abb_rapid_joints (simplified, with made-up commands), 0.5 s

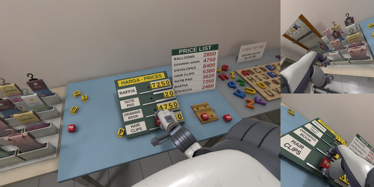R joints -36 12 5 128 -14 -39 31, 372 -308 55, 34 -10 -93, 90 -24 36, 28, tips 14 26 124, 23 69 125, 6 69 124, -10 42 56, -22 42 51. L joints 64 87 -69 127 54 -67 62, 466 392 265, 0 0 -100, -97 -25 -1, 37, tips 15 -20 124, 24 -73 125, 6 -73 125, -10 -41 66, -21 -39 59. Torso joints 809. Base. Head -31 49. Camera 112 -37 696, 56 -33 -76, -51 -86 0
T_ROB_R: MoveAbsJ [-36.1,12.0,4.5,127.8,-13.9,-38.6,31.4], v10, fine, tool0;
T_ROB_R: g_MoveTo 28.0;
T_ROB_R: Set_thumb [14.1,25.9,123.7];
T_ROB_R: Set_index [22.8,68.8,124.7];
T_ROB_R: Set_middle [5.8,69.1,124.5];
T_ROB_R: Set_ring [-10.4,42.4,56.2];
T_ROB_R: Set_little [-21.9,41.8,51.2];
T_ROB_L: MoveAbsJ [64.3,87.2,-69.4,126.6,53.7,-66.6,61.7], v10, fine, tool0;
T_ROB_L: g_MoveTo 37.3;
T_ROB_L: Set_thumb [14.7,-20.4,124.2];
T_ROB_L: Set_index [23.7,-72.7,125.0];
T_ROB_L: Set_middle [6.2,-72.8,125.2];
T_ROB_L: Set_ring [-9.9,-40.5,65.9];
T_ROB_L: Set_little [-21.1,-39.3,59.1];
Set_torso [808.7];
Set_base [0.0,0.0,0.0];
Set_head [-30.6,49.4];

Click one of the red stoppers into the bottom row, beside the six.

T_ROB_R: MoveAbsJ [-34.4,12.4,4.4,124.5,-13.4,-37.8,31.5], v30, fine, tool0;
T_ROB_R: g_MoveTo 12.9;
T_ROB_R: Set_thumb [17.4,59.4,110.7];
T_ROB_R: Set_index [21.9,52.0,119.8];
T_ROB_R: Set_middle [5.4,52.6,118.7];
T_ROB_R: Set_ring [-10.6,42.6,55.9];
T_ROB_R: Set_little [-21.3,41.4,51.4];
T_ROB_L: MoveAbsJ [64.5,85.9,-69.2,125.8,53.7,-67.7,61.5], v20, fine, tool0;
T_ROB_L: g_MoveTo 37.5;
T_ROB_L: Set_thumb [14.9,-20.9,124.2];
T_ROB_L: Set_index [23.7,-72.4,125.0];
T_ROB_L: Set_middle [6.2,-72.5,125.2];
T_ROB_L: Set_ring [-10.0,-40.4,65.1];
T_ROB_L: Set_little [-21.2,-39.4,58.4];
Set_torso [807.3];
Set_base [0.0,-0.1,0.0];
Set_head [-30.5,49.4];
